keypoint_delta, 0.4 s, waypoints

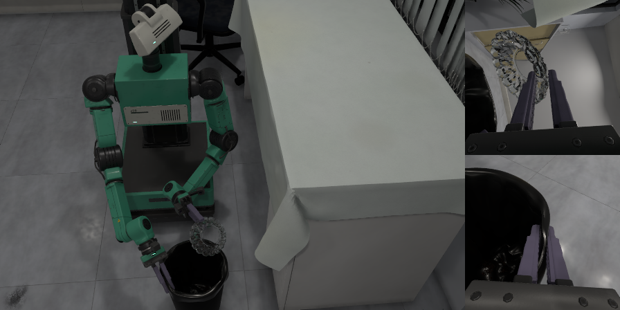R -201 1389 721, 46 59 -67, -83 1 -56, 9. L -94 1243 891, 51 -28 -81, -15 -96 24, 17. Camera 1631, 1 72 70, 100 -1 0

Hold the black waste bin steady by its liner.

R500500500493500495507500504 L522481503543564510523529516
